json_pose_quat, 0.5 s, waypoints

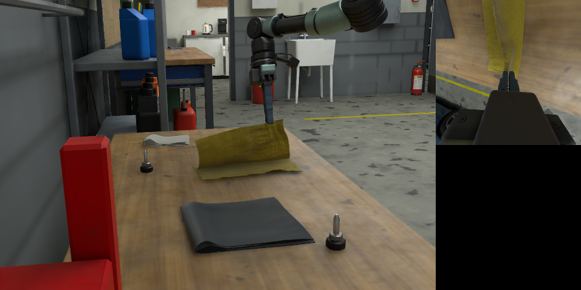R 292 30 859, 13 32 -94, -38 -86 -35, 2. Camera 1037 1028 1104, -49 -84 -24, -86 51 -3
{"arm": {"position": [0.292, 0.030, 0.859], "rotation": [0.173, -0.963, 0.204, -0.032], "gripper": 0.002}}

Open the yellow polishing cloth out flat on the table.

{"arm": {"position": [0.258, -0.040, 0.819], "rotation": [0.228, -0.952, 0.200, -0.049], "gripper": 0.000}}
